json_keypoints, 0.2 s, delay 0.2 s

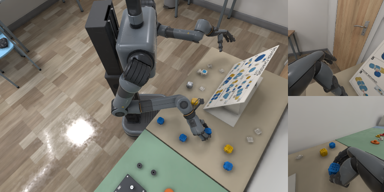R 410 -350 37, 64 0 -77, 3 -100 2, 32, tips 16 22 123, 26 71 124, 6 71 124, -14 43 56. L 569 200 136, 48 -47 -74, -71 -71 -1, 96, tips 17 13 122, 29 -106 123, 6 -107 125, -18 -107 121. Base. Camera 187 -674 1003, -13 49 -86, 99 7 -11
{"right": {"points": [333.9, -349.9, 129.4, 409.3, -323.5, 36.1, 411.1, -375.9, 37.4], "thumb": [16.4, 22.3, 123.4], "index": [25.7, 71.2, 124.4], "middle": [5.6, 71.2, 124.1], "ring": [-13.6, 43.0, 56.1]}, "left": {"points": [511.3, 256.5, 224.8, 527.9, 158.8, 135.7, 609.8, 240.9, 136.4], "thumb": [16.9, 12.7, 122.0], "index": [29.1, -106.0, 123.5], "middle": [5.6, -106.9, 124.6], "ring": [-18.0, -107.0, 121.0]}, "base": [0.0, 0.0, 0.000]}

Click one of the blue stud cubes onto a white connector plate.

{"right": {"points": [334.5, -349.6, 128.1, 410.1, -330.6, 34.9, 411.3, -368.0, 35.8], "thumb": [19.2, 55.2, 112.4], "index": [24.8, 53.9, 119.4], "middle": [5.6, 54.9, 118.2], "ring": [-13.5, 43.0, 56.0]}, "left": {"points": [511.3, 256.6, 224.7, 528.0, 158.9, 135.6, 609.9, 241.0, 136.3], "thumb": [16.8, 12.6, 122.0]}}
